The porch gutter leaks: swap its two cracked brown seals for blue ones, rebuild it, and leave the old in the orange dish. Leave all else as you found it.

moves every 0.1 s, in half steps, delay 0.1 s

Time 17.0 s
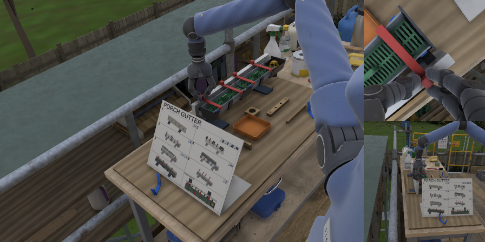C537 R495718577500600500400500501007t500483676i515511677m485514678e587594522

R497474491t500529485i500481491m500477490
R499470494t500532483i500478489m500475488
R503478496t500533481i500476487m500473486
R502486498
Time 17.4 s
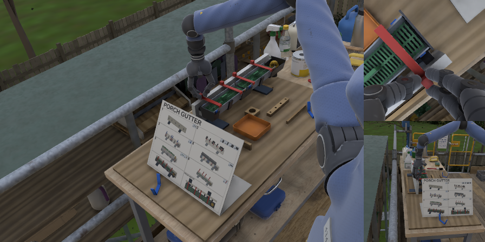C537 R495715576500600500400500501005t500484676i515510677m485514678e587592522

Rt500527485i500479490m500476489
Rt500522489i500484492m500480491
hold
hold
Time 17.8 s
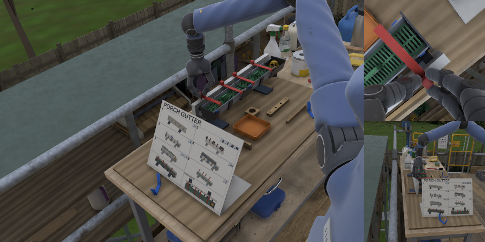C537 R495714576500600500400500501005t500484675i515511677m485514678e587591521

hold
hold
R503494496
hold
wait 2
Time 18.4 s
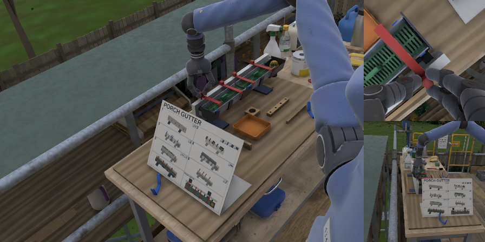C537 R495713576500600500400500501006t500484675i515511677m485514678e587591521

R517486497
R533478497e513490494
R561476498e524462479
R586482496e543458474
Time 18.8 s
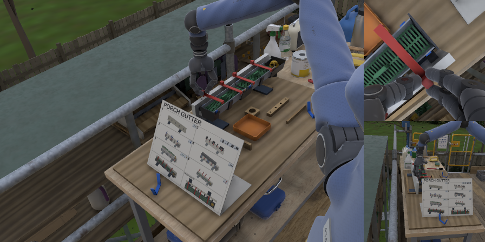C537 R498712576499600500400499501006t500484675i515511677m485514678e590589520

R602484496500500502500t500524488i500482492m500478490e562470478
R610492497t500523489i500483492m500480491
R612494498
R610496497498500500500t500526487i500481491m500477489
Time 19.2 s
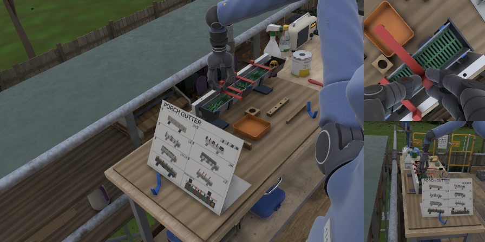C537 R518709576498600500400498501005t500484676i515511677m485514678e604580513

R610496495t500529484i500478489m500475487
R610500495500500502500t500532482i500476488m500472486
R610506495t500530483i500477488m500473487e554490476
R608514497t500525487i500481491m500477490e546492479
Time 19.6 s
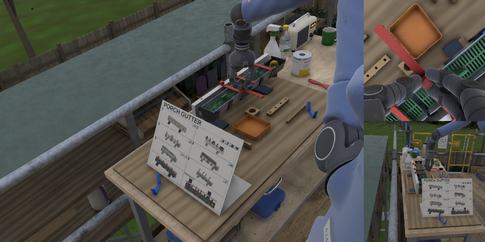C537 R545710576497600500400497501005t500485675i515511677m485514678e621576506

R604526498498500500500t500522489i500484492m500480491e541504486
R600540498e540516492
R587558498e532526503
R573574498500500502500e522536514
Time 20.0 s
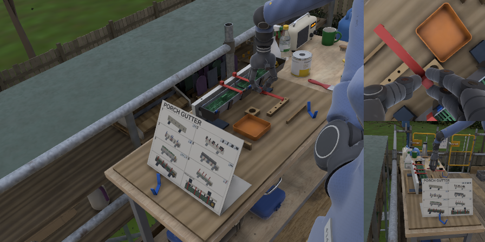C537 R567717576496600499400496501006t500484675i515511677m485514678e633574501

R553588496t500524488i500482492m500478490
R535592498t500527486i500479490m500476488
R519576497t500530484i500477489m500473487
R507554497t500532482i500476488m500472486
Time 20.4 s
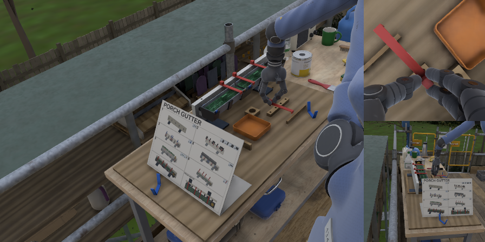C537 R577736576495600498400495501005t500484675i515511677m485514678e637582504

R503526496
Rt500530484i500477489m500473487
Rt500525487i500481491m500477489
R500496498t500522490i500484493m500479491
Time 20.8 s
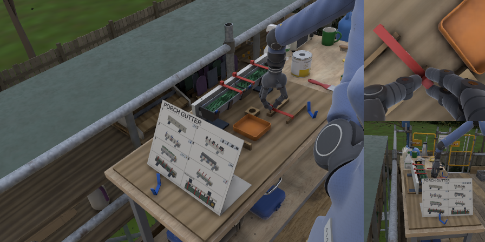C537 R577742576495600498400495501005t500485675i515511677m485514678e637586506

hold
hold
hold
R500498498
hold
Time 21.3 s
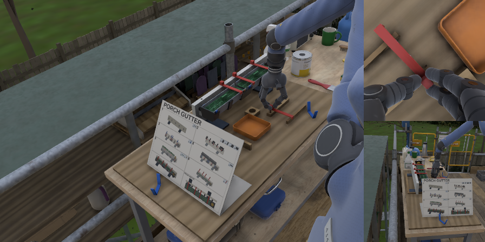C537 R577742576496600498400496501006t500484676i515511677m485514678e637586506

hold
R502496498
hold
R502498498
R503502496498502498500
R503506496
R502510498
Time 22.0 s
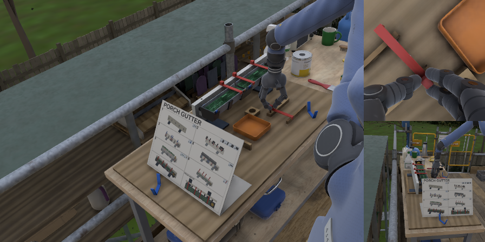C537 R577742576496600498400496502006t500484676i515511677m485514678e636586507

R502510498
R501512496
R501512496t500513494i500491496m500488495
R501510496t500501500i500499500m500499500
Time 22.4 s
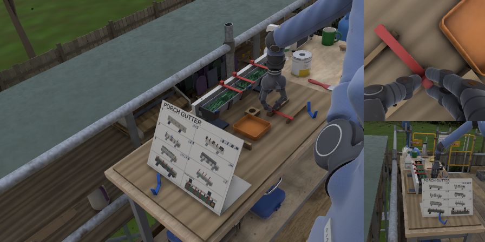C537 R577745576497600498400497502006t500484676i515511677m485514678e635588508

R502506498t500499500i500501500m500501500
Rt500498500i500503500m500502500
Rt500497500i500504500m500503500
Rt500495500i500508500m500506500
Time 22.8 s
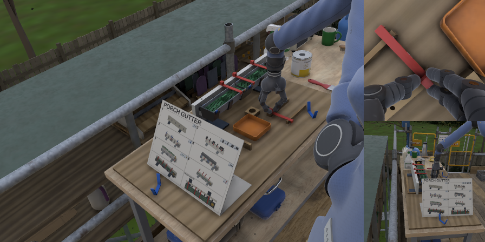C537 R577747576497600498400497502010t500482676i515513678m485516678e635589509

Rt500495500i500509500m500507500
Rt500498500i500506500m500504500
hold
hold
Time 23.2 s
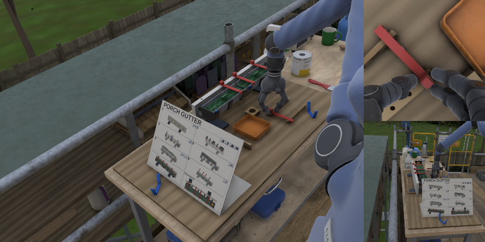C537 R577747576497600498400497502022t500477676i515521677m485522678e635589509

R501480496
R500460498
R498434500
R492414501
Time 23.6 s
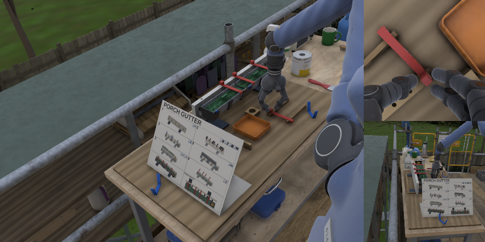C537 R577744576497600498400497502022t500477676i515522678m485522678e635587508

R483402507500500498500
R472402512
R454410521
R438422531500500500500
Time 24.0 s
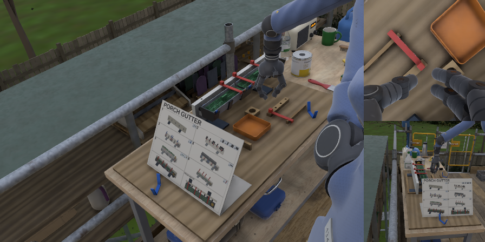C537 R574727577498600498400498502022t500477676i515522678m485522678e635578502

R425442539502500498500
R414460541
R408478542
R406488544
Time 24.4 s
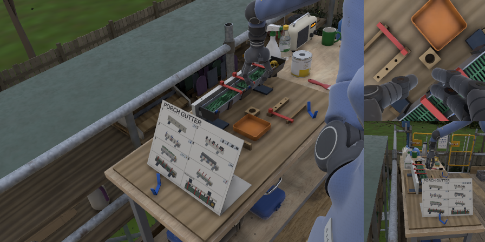C537 R560712584498600499400498502022t500477676i515522678m485522678e623576506

R408496546502498498500
R408498544e404540545
R410500542e406546542
R417500539e424566544
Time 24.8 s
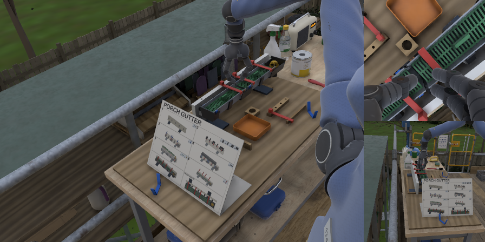C537 R540710595500600499400500501022t500477676i515522678m485522678e605582514

R439506527e447564538
R465510517e461544526
R487504506e475526514
R498498498502500500500
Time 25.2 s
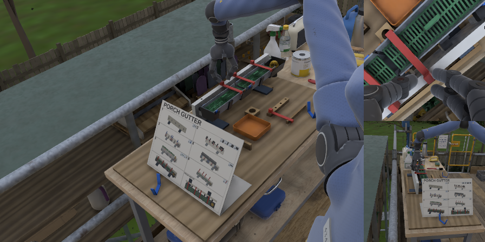C537 R523712603500600499400500501022t500477676i515522678m485522678e594591521

hold
R501496496
hold
hold
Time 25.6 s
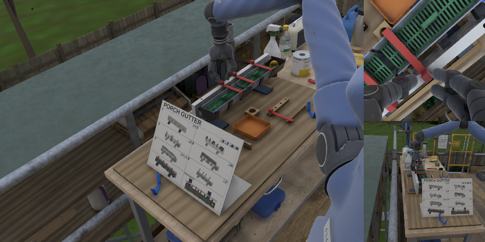C537 R522713603500600500400500501022t500477676i515522678m485522678e594591521

R502506498
R502516498502500500500
R503522496
R503518496t500503501i500497501m500495500
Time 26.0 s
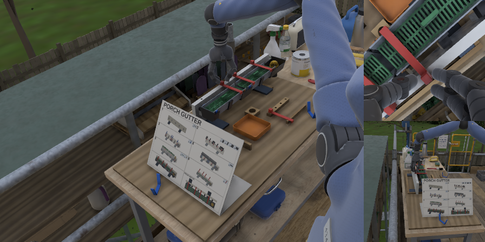C537 R522715603500600500400500501022t500477676i515522678m485522678e594592521

R502510498t500504501i500496501
R502502498t500505500i500496500m500494500
R503498496t500506500i500494500m500494500
Rt500501500i500494500m500494500
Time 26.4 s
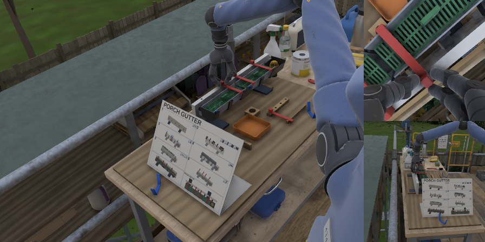C537 R522718603500600500400500501014t500481677i515518678m485517678e594594522

Ri500495500m500499500
Rt500500499i500494500
R503498496t500509497i500495498m500493497
Rt500522491i500486494m500483493
R501494494t500528486i500481490m500478490
R499488494t500526487
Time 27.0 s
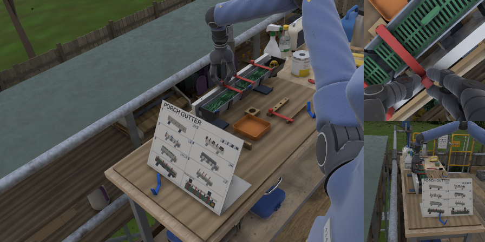C537 R523718603500600501400500501007t500484677i515512678m485514678e594594522

R499482494t500527486i500480490m500478490
R499474494t500530483i500478489m500475488
R501470494t500533482i500476488m500473487
R501480496t500528485i500479490m500476489
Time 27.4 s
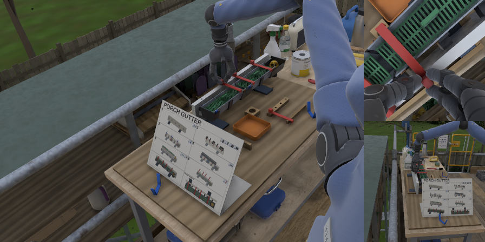C537 R522716603500600501400500501005t500485676i515512678m485513678e594593521

R502490500t500524488i500482491m500479491
hold
hold
hold
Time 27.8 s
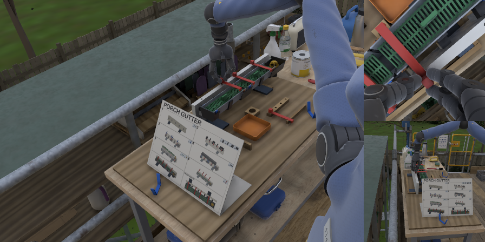C537 R522714603500600500400500501006t500485676i515512678m485513678e594592521

hold
hold
R503494494
hold
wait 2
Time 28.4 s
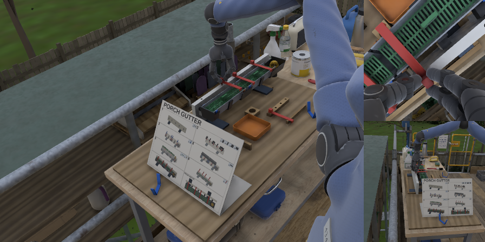C537 R522713603500600501400500501006t500485676i515512678m485513678e594592521

R515490494
R534484491
R565484486e531480487
R590490482500500502500e548474481
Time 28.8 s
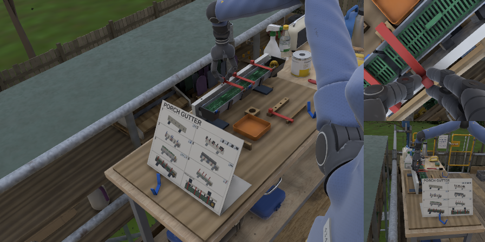C537 R524713603500600501400500501006t500485676i515512678m485513678e597590520

R606492481t500526487i500480491m500478490
R608494481498498502500t500524488i500481491m500479490
R610496481e551478476
R608498481t500526487i500480490m500478490e545476473
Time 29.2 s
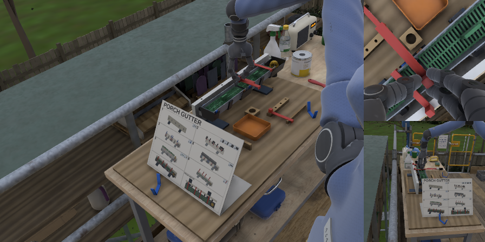C537 R546711599498600500400498501006t500485676i515512678m485513678e612583514

R611500479500500500500e547484475
R608508481t500525487
R606520483t500524488i500481491
R600536482498500502500
